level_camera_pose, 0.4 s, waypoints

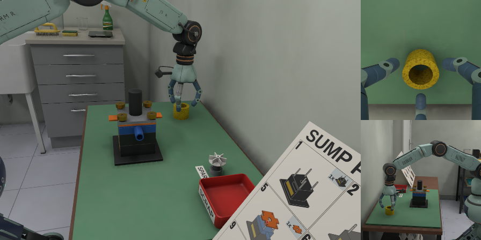R 27 369 880, 0 100 1, 25 0 97, 72, tips 0 -44 146, 38 22 146, -38 22 146. Base. Camera 435, 3 45 90, 100 -6 0
R507592470500600501525500597072t500500500i500500500m500500500 B500500500

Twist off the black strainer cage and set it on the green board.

R501577461500600501538499593060t500508500i494497500m506497500
